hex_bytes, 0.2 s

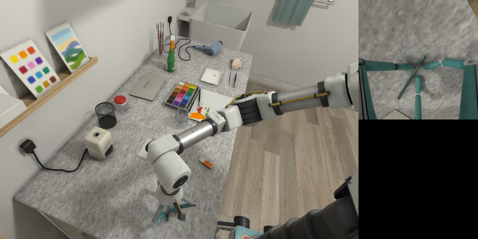R 30 767 259, 0 100 0, -100 0 6, 29, tips 0 -22 168, 18 11 168, -18 10 168. Camera 749, 7 73 68, 100 -10 0

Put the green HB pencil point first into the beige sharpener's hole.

8007FE81D800800800D45800800800800800800800800800
